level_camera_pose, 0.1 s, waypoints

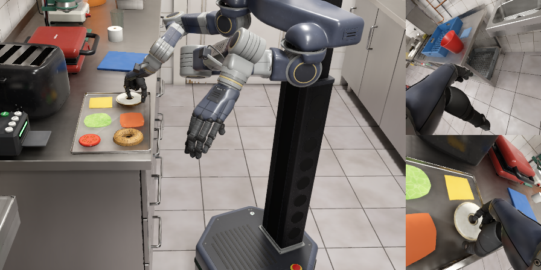R -223 825 1595, 0 100 0, -83 0 55, 32, tips 15 14 125, 15 79 125, 6 44 74, -10 40 66, -22 39 59. L 29 598 946, 0 100 0, 65 0 76, 96, tips 15 12 123, 21 -106 124, 4 -106 125, -13 -107 122, -28 -104 102. Base. Camera 861, 2 53 85, 100 -4 0
R444706649500600500417500555032t500500500i500500500m500500500r500500500l500500500 L507650486500600500565500576096t500500500i500500500m500500500r500500500l500500500 B500500500

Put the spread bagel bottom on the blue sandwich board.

R444708649500600500416500554032 L507650486500600500566500575096
